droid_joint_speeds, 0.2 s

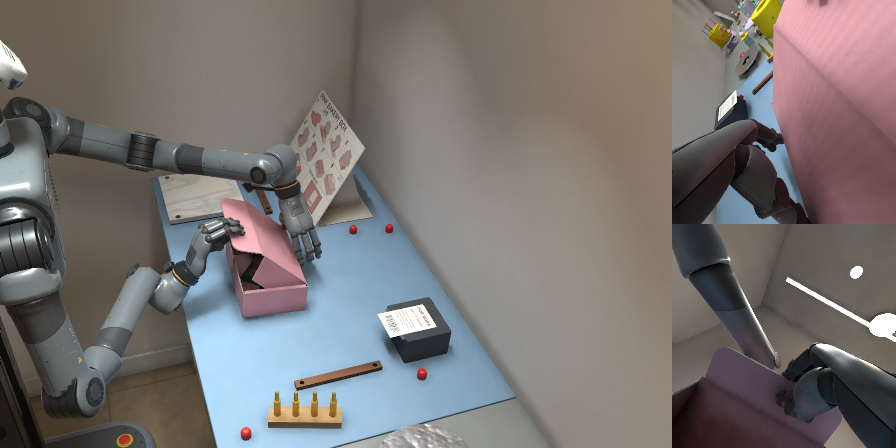R joints 4 25 -58 112 61 60 -66, 496 3 1055, 98 17 4, -4 0 100, 0, tips 17 46 121, 25 59 125, 6 58 125, -14 58 121. L joints 54 24 -43 74 61 -75 -41, 653 39 952, 13 24 -96, -14 97 22, 96, tips 17 13 122, 29 -106 123, 6 -107 125, -18 -107 121. Torso joints 730. Base. Camera 229 -1274 2059, 30 74 -60, 94 -35 4

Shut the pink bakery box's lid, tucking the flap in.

[-0.02, 0.01, -0.01, 0.03, -0.01, 0.00, -0.01, 1.00, 0.000, 0.000, 0.000, 0.000, 0.000, 0.000, 0.000, 0.000, 0.000, 0.000, 0.000, 0.000, -0.03, 0.03, 0.01, 0.08, -0.01, -0.01, 0.03, 0.00, 0.000, 0.000, 0.000, 0.000, 0.006, 0.001, 0.000, 0.000, 0.000, 0.000, 0.000, 0.000, 0.000, 0.000, 0.000, 0.00]
